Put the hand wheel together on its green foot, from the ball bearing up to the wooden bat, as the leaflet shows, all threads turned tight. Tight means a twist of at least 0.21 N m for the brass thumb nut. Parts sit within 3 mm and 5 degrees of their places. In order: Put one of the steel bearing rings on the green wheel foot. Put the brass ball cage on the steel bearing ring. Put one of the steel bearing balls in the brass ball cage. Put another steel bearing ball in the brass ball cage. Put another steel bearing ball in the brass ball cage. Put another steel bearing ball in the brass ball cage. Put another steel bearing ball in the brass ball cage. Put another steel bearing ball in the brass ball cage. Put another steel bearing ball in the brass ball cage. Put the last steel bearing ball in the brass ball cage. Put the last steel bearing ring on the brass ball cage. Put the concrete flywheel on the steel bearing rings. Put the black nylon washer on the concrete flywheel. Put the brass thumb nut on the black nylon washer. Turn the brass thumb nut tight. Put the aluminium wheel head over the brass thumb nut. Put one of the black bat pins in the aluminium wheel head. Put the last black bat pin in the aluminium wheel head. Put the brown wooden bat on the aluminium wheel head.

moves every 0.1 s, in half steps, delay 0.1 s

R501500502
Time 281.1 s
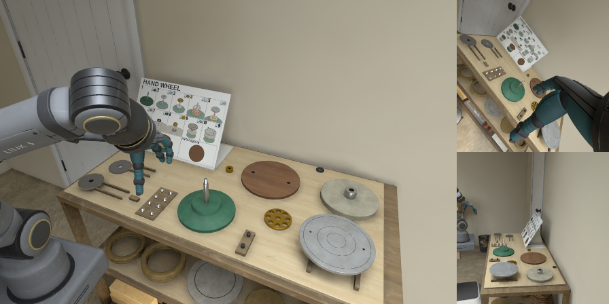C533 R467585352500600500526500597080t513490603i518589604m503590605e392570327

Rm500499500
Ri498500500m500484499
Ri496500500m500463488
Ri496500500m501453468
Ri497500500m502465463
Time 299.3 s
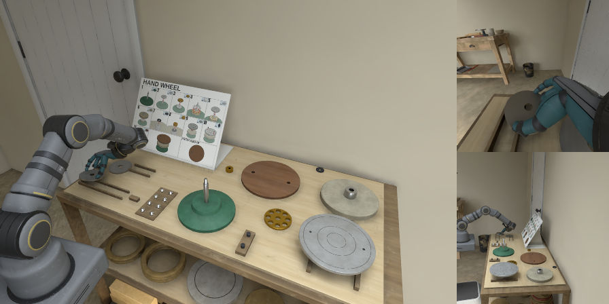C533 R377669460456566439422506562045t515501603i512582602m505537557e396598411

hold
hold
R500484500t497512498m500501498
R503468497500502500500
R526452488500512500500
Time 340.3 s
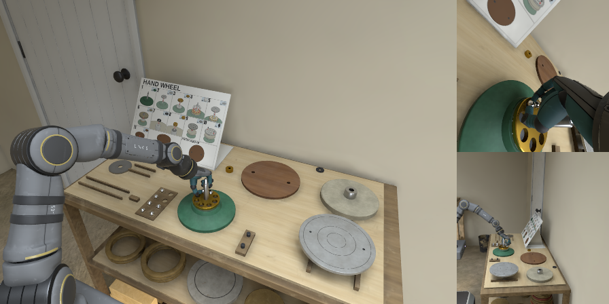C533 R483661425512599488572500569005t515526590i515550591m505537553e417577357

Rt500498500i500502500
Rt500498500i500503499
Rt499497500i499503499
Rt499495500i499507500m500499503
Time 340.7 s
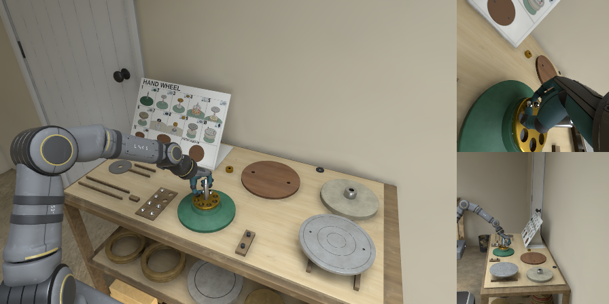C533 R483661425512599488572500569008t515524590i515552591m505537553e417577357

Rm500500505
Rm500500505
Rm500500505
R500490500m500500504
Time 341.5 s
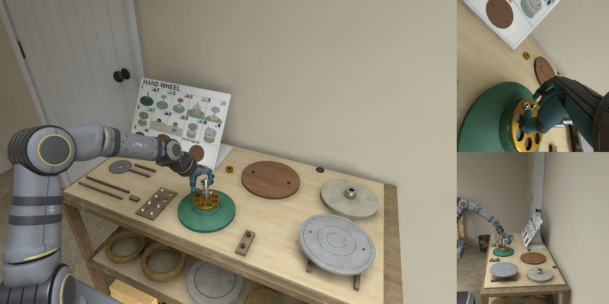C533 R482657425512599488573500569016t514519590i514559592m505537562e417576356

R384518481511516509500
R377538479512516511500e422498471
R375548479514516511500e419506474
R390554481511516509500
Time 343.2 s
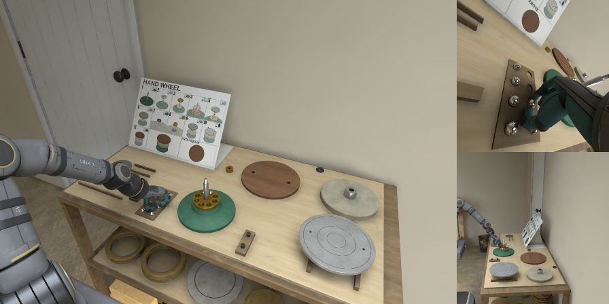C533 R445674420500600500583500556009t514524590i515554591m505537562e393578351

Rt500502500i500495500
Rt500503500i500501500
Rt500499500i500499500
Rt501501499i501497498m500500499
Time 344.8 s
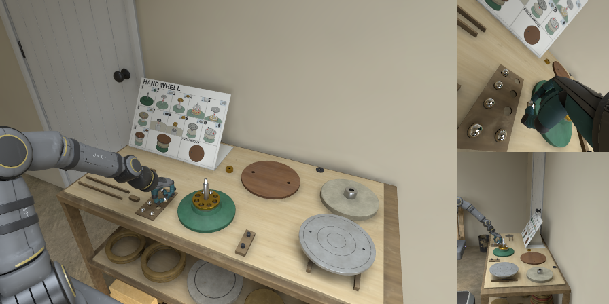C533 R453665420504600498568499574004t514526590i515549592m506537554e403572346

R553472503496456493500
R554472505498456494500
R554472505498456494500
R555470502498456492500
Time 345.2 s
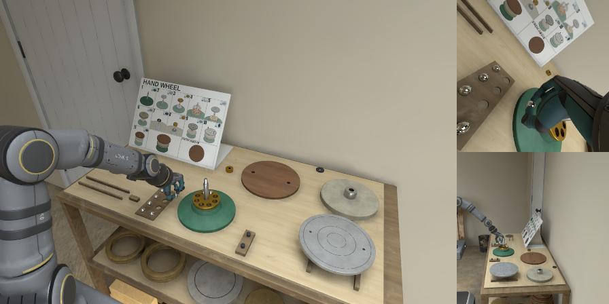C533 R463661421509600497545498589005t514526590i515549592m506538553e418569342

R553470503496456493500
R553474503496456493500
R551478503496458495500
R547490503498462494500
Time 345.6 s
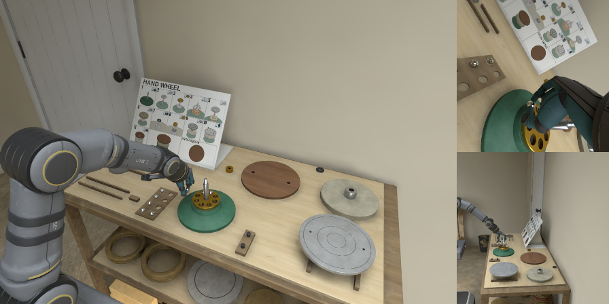C533 R472656422514599498521499598005t514526590i515549592m506538553e430568338

R538510501499468496500
R525528501499478496500
R513538500
R506530500
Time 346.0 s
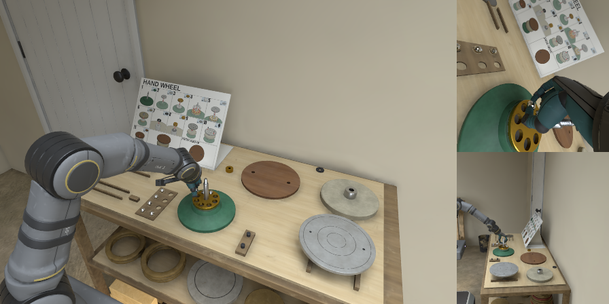C533 R478658422517598499503500600005t514526590i515549592m506538553e438570338

R502518499
hold
R500502500
hold
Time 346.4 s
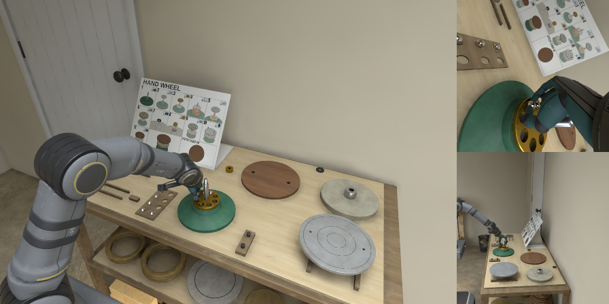C533 R478661422518598500502500600005t514526590i515549592m506538553e440572339

hold
Rt500503499i500497499
Rt499500500i500499500
Rt500499500i500501500
Rt500498500i500502500
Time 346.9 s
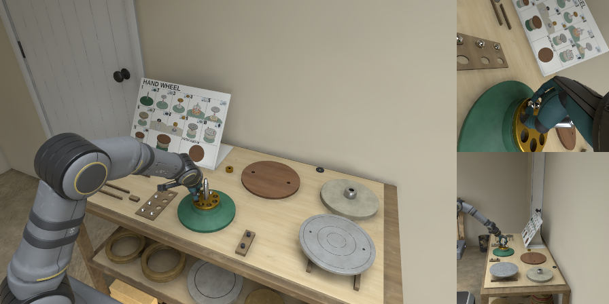C533 R478661422518598500502500600006t514525590i515550592m506538553e440572339

Rt500497500i500502499
Rt500497500i500503499
Rt500495501i499508500m500499503
Rt500497500i499507500m500500505
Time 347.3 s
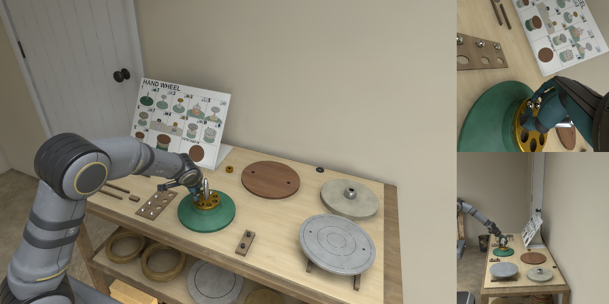C533 R478661422518598500502500600011t514522590i515553591m506538553e440572339

Rm500500505
Rm500500505
R500490500m500499504
R500472500m500499503
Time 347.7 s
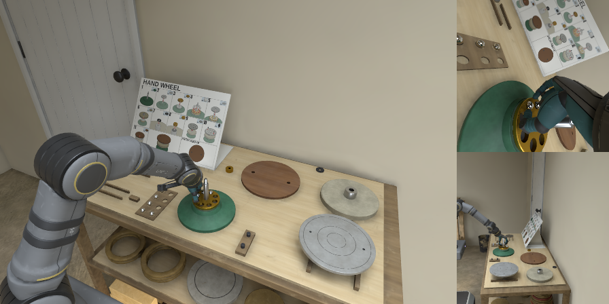C533 R478661422518598500502500600016t514520590i514559591m506537560e440572339

R486464496499492502500m500500502
R461474489498480507500
R434496482497466509500
R416514477497458511500
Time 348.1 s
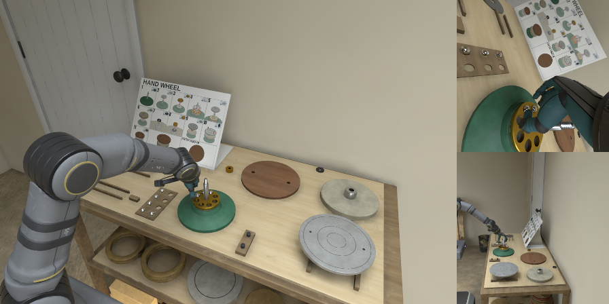C533 R474656421515599500496501600016t514520590i514559591m506537562e438570336

R409524475498454513500
R407530474496454514500
R407530474496454514500
R408530473496454514500
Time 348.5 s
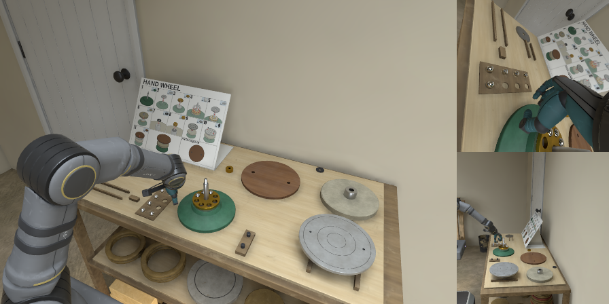C533 R458661416509600501469502595016t514520590i514559591m506537562e438569333

R418536477496458514500
R432548481497466511500
R453554489498476509500
R475552495
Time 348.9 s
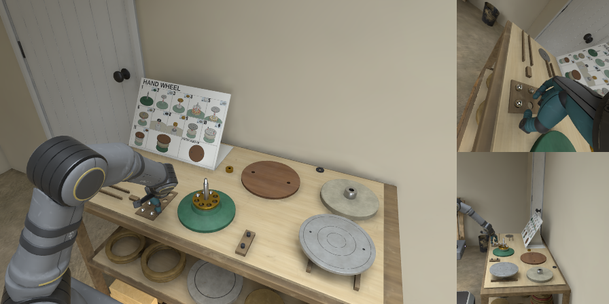C533 R444668413501600500447500585016t514520590i514559591m506537562e441570334

R493538498
R499520498
hold
hold
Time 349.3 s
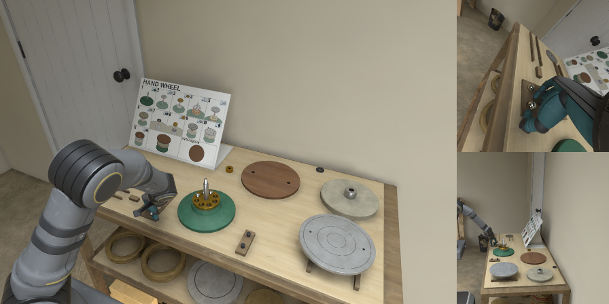C533 R442674412500600500444500583016t514520590i514559591m506537562e446574336

hold
Rt500503500i500497500
Rt501505500i501495500
hold
Rt500503500i500495500
Ri500495500
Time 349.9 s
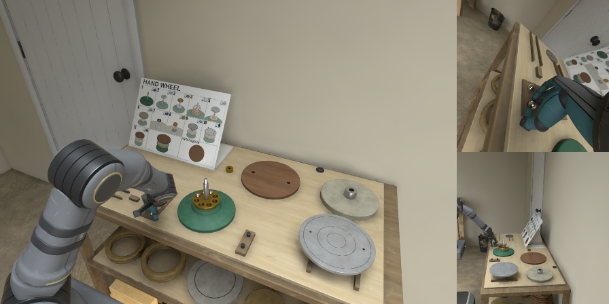C533 R442674412500600500444500583010t515523590i515555591m506537562e446574336

Rt500502500
Rt500502500i501495500
Rt500503500i501495500
Rt500500499i500499499
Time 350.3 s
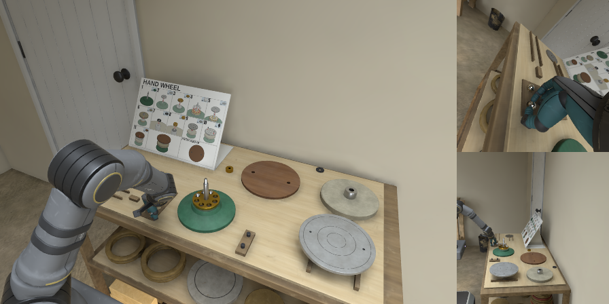C533 R442674412500600500444500583005t515526591i515550592m506537562e446574336

Rt500502498i500497498m500500498
Rt501504498i501496497m500500497
R502488501
R504474501t501506498i501494497m500500497
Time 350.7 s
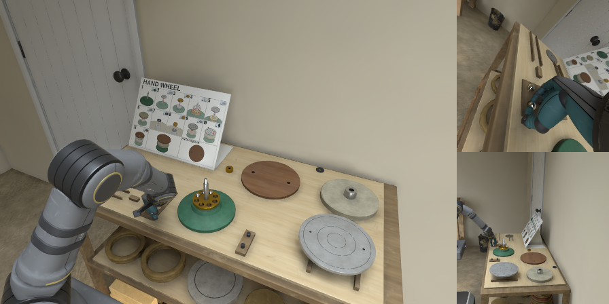C533 R442674412500600500444500583005t515526590i515550592m506537560e446574336

R522462504501498498500t500504499i500496499
R543456504503494495500t500503499i500497499m500500497
R571452508506490492500
R593450510507488489500
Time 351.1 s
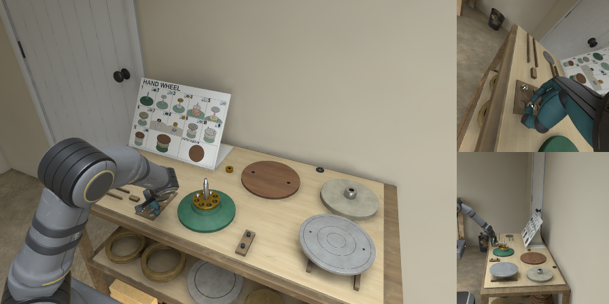C533 R445668413501600501443500582005t515526590i515550592m506537557e444572335

R604450513509486489500
R608452511509486489500
R606454512509486489500t500504499i501496498
R599462510507488489500t500504498m500500499
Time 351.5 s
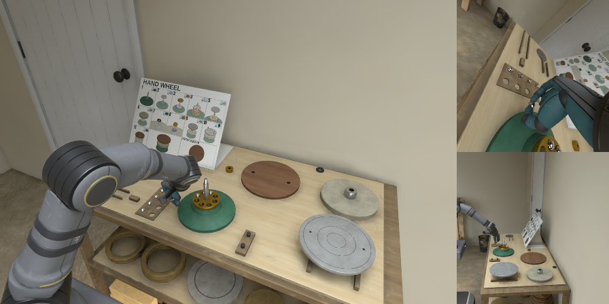C533 R462660414507600507436499577005t515526590i515549592m506537556e447573334

R580488507505490490500t500505498i501495497m500500498
R554516505504494493500
R528534502t500506498i501494497m500501498
R511534501
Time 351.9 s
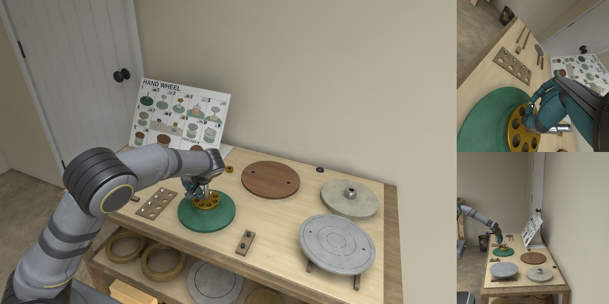C533 R477656416512599511431501573005t515526590i515549592m506537554e452577335

R502522501t500504498i500496498
Rt500503499i500497499m500500501
Rm500499502
hold
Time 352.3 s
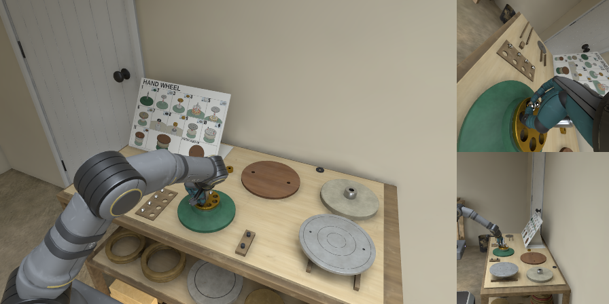C533 R478661416513599511431501573005t515526591i515550592m506538553e455578336

Ri501497498
Rt500502499m500500501
Rt500501500i500499500m500501500
Rt500499500i500501500m500500499
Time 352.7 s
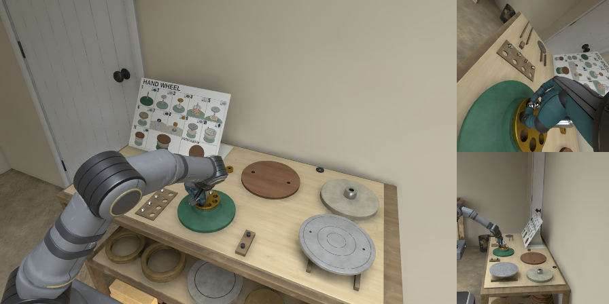C533 R478661416513598511431501573005t514526591i515549592m506537555e455578336

Ri499502500m500500499
Rt500498500i500502500
Rt500497500i500503500
Rt499494500i499507500m500500501
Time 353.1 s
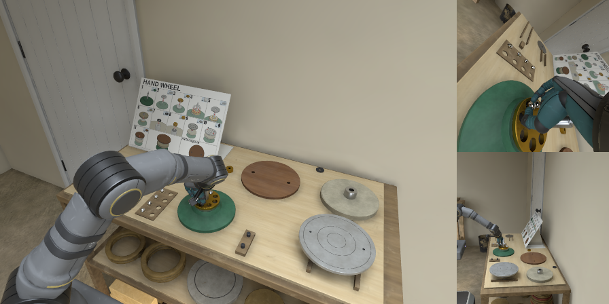C533 R478661416513598511431501573007t514524591i515551592m506537554e455578336

Ri499507500m500499504
Rt500498500m500499506
Rm500500505
R500498500i500501499m500500504
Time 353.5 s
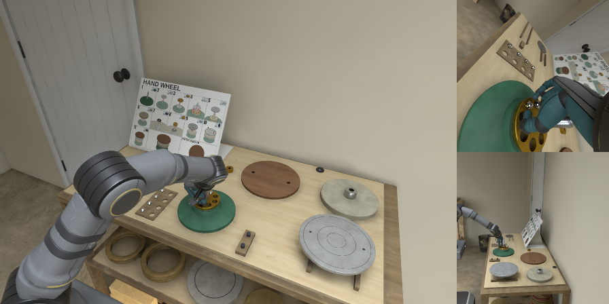C533 R478661416513598511431501573016t514519591i514558592m506536558e455578336

R500484500
R499472502
R483468513499510502500
R464478527498520507500
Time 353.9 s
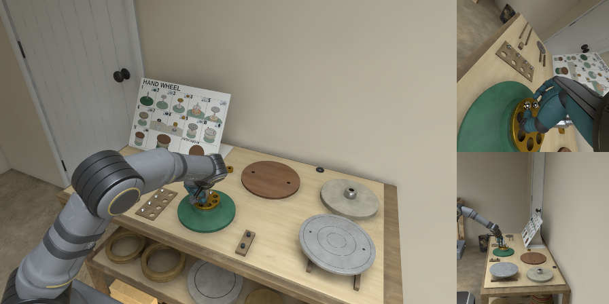C533 R478659416513598511431501573015t514520591i514559591m506536562e454578335

R444496542497530509500
R433512549497536509500
R426522553495538510500
R425526556495540510500
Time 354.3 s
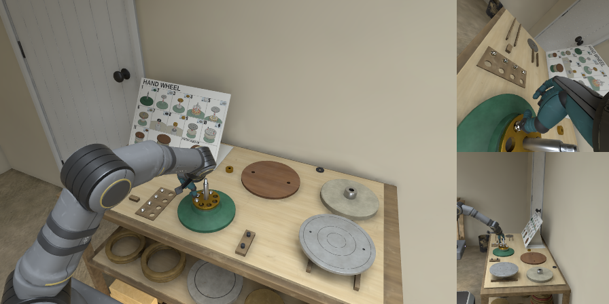C533 R470657422510599508443499582015t514520591i514559591m506536562e449576337

R425526556495540512500
R425526556497540511500
R426526553497540509500
R430528550497538509500
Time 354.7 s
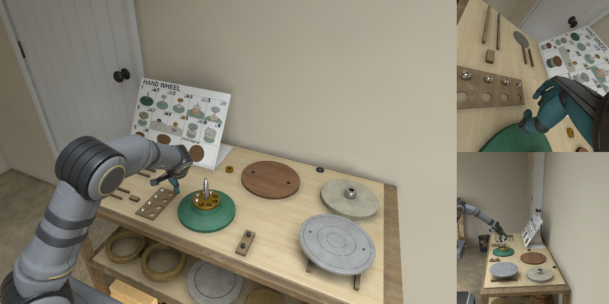C533 R457662432505600503465499594015t514520591i514559591m506536562e445576343

R443540540498530507500
R462550528499520504500
R482550516499512502500
R492540507
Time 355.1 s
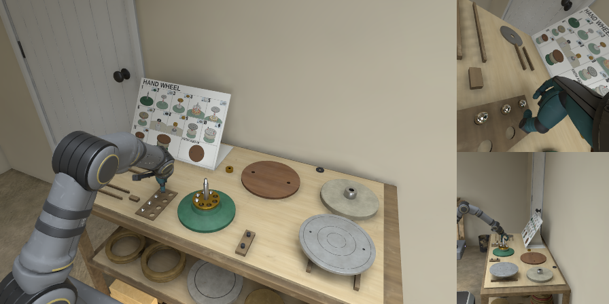C533 R446669440500600500484500599015t514520591i514559591m506536562e440577351

R498522501
hold
R502502499
hold
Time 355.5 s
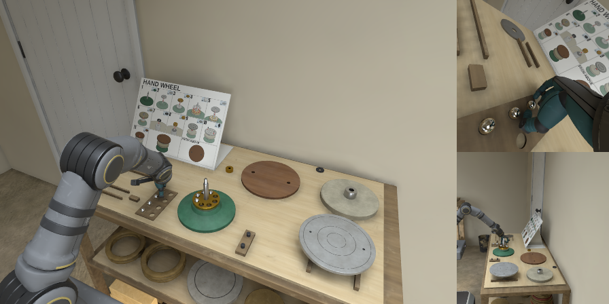C533 R445674440500600500486500599015t514520591i514559591m506536562e441580353

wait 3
Rt500505500i500495501
hold
Ri500495500
Ri501494500
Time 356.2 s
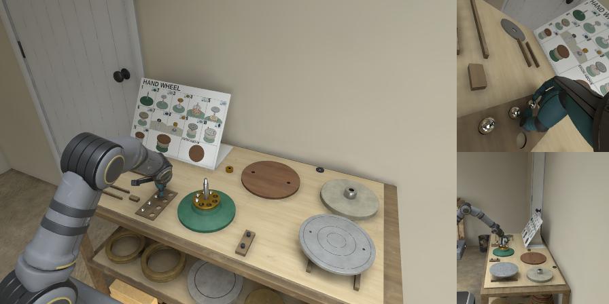C533 R445674440500600500486500599011t514523591i514556592m506536562e441580353

Ri501494500
Rt501502500i501495500
Rt500503500i500499500
Rt500501499i500498499
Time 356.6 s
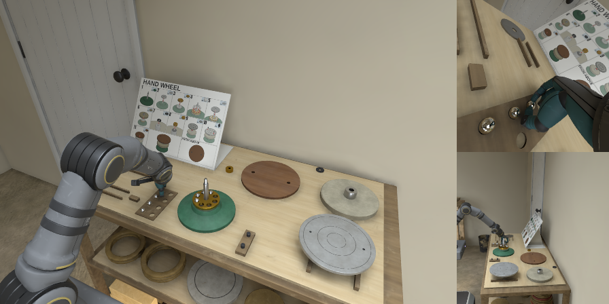C533 R445674440500600500486500599006t514525591i515550592m506536562e441580353

Rt500502498i501496497m500500498
Rt500504497i501493496m500500497
R500492500i501494497
R502478499t501506498i501494498m500500497
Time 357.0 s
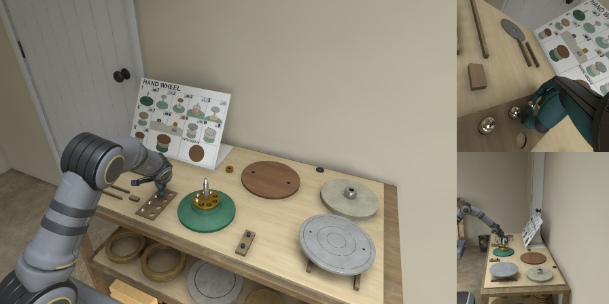C533 R445674440500600500486500599005t514525590i515549591m506536560e441580353

R506466492500508500500
R512464484502518501500m500500497
R517468472503530503500i501494497
R525472465503538503500
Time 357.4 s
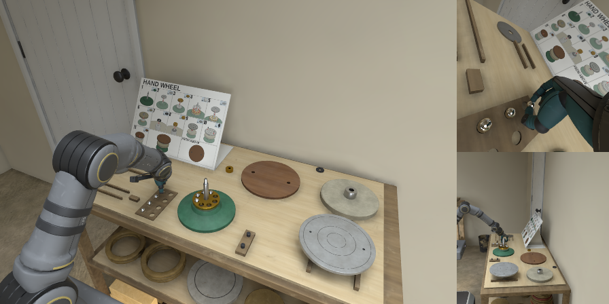C533 R445669439500600500490500600004t515526590i515549592m506536557e438577351

R528476460503544503500m500500497
R529478458503546503500
R529478458504546505500
R529478458503546503500
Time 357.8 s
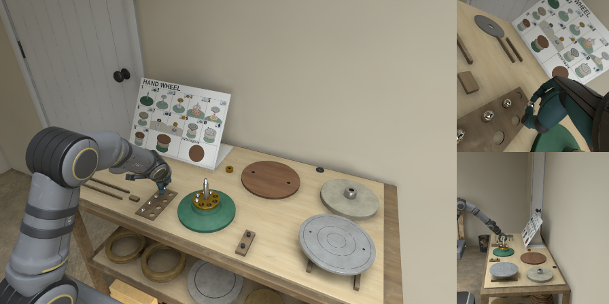C533 R450665433498600503515497599004t515526590i515549592m506536554e432572345

R529478458503546503500m500501499
R527480458501546504500
R529480458501546504500
R530480460503546503500
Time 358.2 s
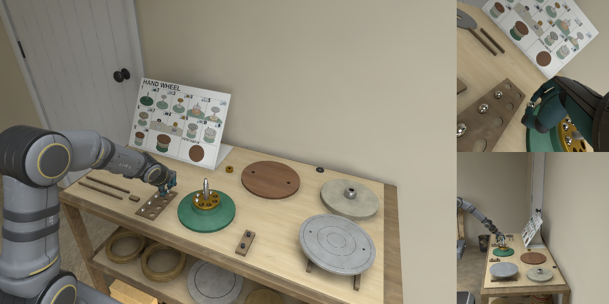C533 R454661425496600506542496591005t515526590i515549592m506537553e423568340

R530480460503546503500
R530480460503548503500
R530480460503548503500
R531480464502548501500
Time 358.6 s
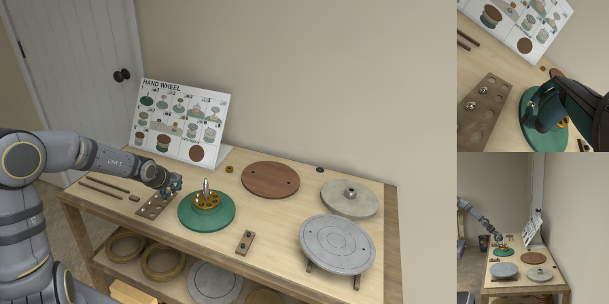C533 R459658418495599509566496575005t515526590i515549592m506537553e414567337

R534480469502546501500
R538482474501546502500
R540486480503546503500
R543490485503546503500e457524536
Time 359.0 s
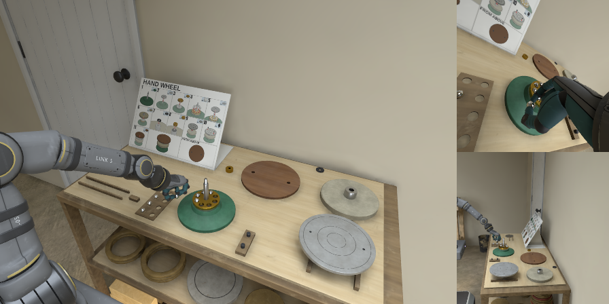C533 R465655412496599512584496554005t515526590i515549592m506537553e405568337

R545492491503546503500
R549494498503546503500
R551498502503546503500
R553502503503546503500
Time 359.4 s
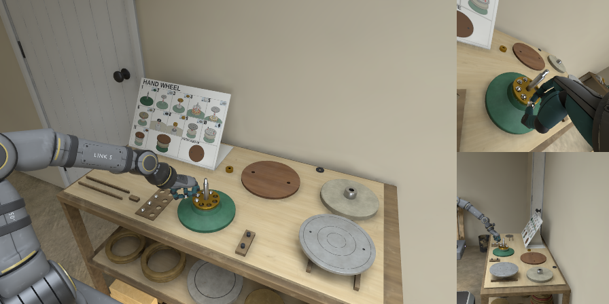C533 R472653410498599515596498528005t515526590i515549592m506537553e399572344

R547512503501540504500
R540528502501532504500
R526540503501522502500
R515542502
